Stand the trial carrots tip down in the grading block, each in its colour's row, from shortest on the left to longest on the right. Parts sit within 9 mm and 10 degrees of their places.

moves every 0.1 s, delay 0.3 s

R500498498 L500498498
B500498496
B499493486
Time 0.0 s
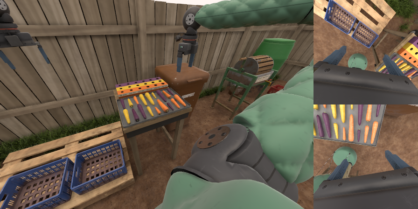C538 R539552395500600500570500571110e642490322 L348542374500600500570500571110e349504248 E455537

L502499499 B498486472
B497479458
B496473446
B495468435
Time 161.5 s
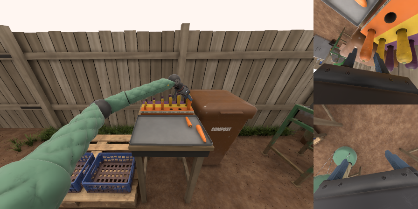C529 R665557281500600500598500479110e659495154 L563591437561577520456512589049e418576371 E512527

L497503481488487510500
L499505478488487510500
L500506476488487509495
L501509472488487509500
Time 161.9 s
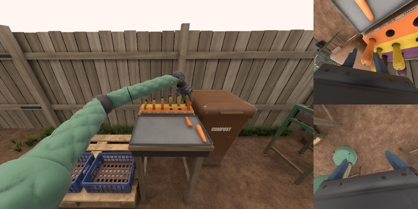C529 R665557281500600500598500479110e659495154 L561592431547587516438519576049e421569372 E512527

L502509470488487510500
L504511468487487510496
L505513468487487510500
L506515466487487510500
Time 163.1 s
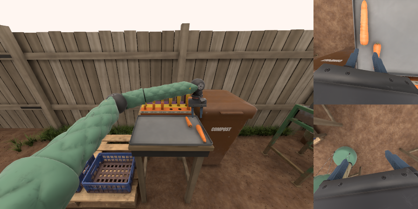C529 R665557281500600500598500479110e659495154 L568608395508598481403512520042e441568374 E512527

L502503488493492506500
L500501494496496503500
hold
hold
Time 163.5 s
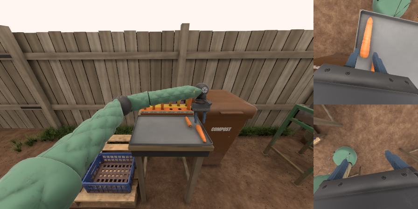C529 R665557281500600500598500479110e659494154 L570612387500594467400502504042e447571373 E512527

L499498499
L499500499
L499509499
L499520499500499500500
L499524499
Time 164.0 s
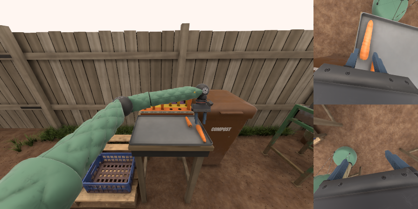C529 R665557281500600500598500479110e659494154 L570612386499593464400500501042e448572373 E512527

L499523500
L499516500
L499511499
hold
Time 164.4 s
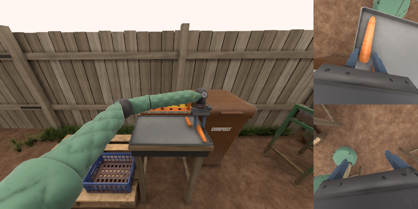C529 R665557281500600500598500479110e659494154 L570620386499593464400500500042e448575373 E512527

L499500499
L499498499500500499495
hold
hold
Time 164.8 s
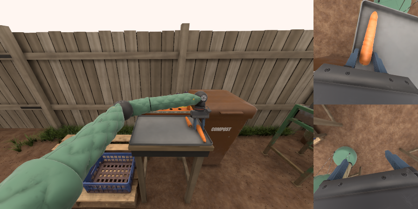C529 R665557281500600500598500479110e659495154 L570625386500593464400500500042e448578373 E512527

L499499499500500500495
hold
L499499499500500500495
hold
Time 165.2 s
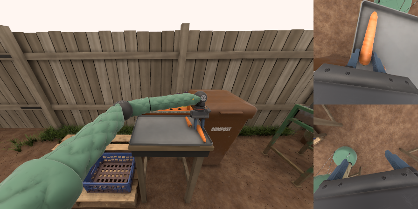C529 R665557281500600500598500479110e659494154 L570625386500593464400500500032e448578373 E512527

L499499499500500500495
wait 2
L498487504504500500500
L496476509509499501500
L492468517514498502500
L489468522517498502500
L487469528519498502500
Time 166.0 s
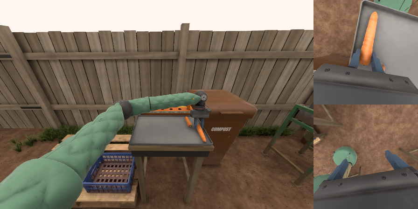C529 R665557281500600500598500479110e659494154 L570622387500594467400500500031e448577373 E512527

L485470532519497502500
L484472535519497502500
L483471537520497502500
L482472537520497503500
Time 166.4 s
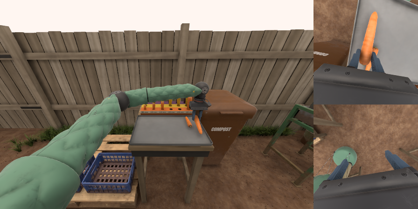C529 R665557281500600500598500479110e659495154 L566610397497600491400497497031e444564374 E512527

L482474536519497502500
L483475536519498502500
L484477534519498502500
L485479531519497503500
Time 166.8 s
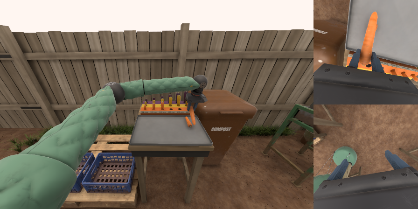C529 R665557281500600500598500479110e659495154 L559599412494598518400495491031e440552373 E512527

L486480529519497502500
L487482526519498502500e501484498
L488483524520498502500
L489486520520497502500
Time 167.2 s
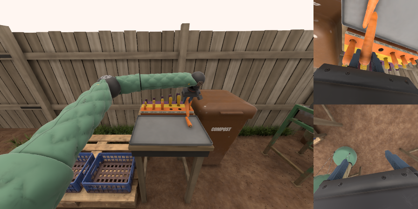C529 R665557281500600500598500479110e659495154 L553591426489590543401495486031e436543373 E512527

L491487517519497502500
L493489514519497503500
L495490510519497503500
L495491508520497502500
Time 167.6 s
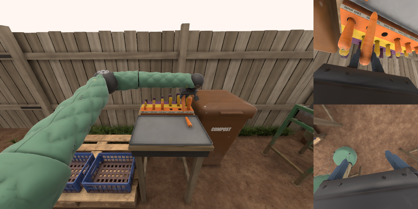C529 R665557281500600500598500479110e659495154 L548585437484572568402497481031e433536371 E512527

L496492505519498502500
L497494503516498502500
L498495501511498501500
L498497500506499500500
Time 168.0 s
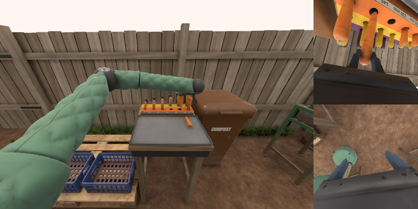C529 R665557281500600500598500479110e659495154 L547582440480553582403499477031e435534371 E512527

hold
hold
L499498499
L499499499
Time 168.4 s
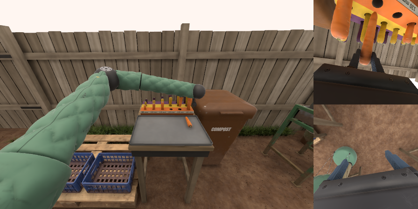C529 R665557281500600500598500479110e659495154 L546581441478541588403501475031e436533371 E512527

L499507499500500501500e509505501
L499517499e509510502
L499526499e509515503
L498529499e509519504
L498525499e508516503
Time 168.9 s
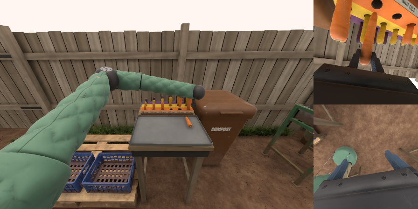C529 R665557281500600500598500479110e659494154 L547583441477541588403500475031e437533371 E512527

L499519499
L499511499
L499506499500500500515
hold
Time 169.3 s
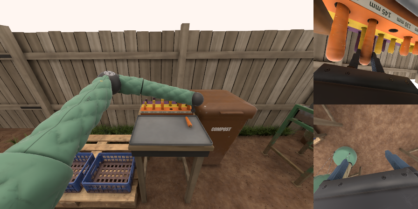C529 R665557281500600500598500479110e659494154 L546594441477541588403500475031e438538372 E512527

hold
hold
hold
hold
